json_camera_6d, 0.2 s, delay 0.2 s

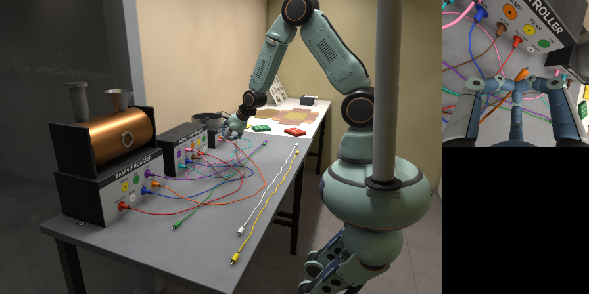R 19 -37 1305, -46 61 65, 43 -48 76, 1, tips 0 -8 132, 7 4 130, -6 7 133. Base. Camera 534, -1 -94 -34
{"arm": {"position": [0.019, -0.037, 1.305], "rotation": [-0.777, -0.629, 0.042, 0.432, -0.483, 0.761], "gripper": 0.001, "thumb": [0.000, -0.008, 0.132], "index": [0.007, 0.004, 0.130], "middle": [-0.006, 0.007, 0.133]}, "base": [0.000, 0.000, 0.000]}

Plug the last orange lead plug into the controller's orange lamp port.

{"arm": {"position": [-0.052, -0.007, 1.288], "rotation": [-0.843, -0.498, -0.201, 0.150, -0.578, 0.802], "gripper": 0.000, "thumb": [0.000, -0.001, 0.129], "index": [0.003, 0.002, 0.128], "middle": [0.002, -0.001, 0.126]}, "base": [0.000, 0.000, 0.000]}
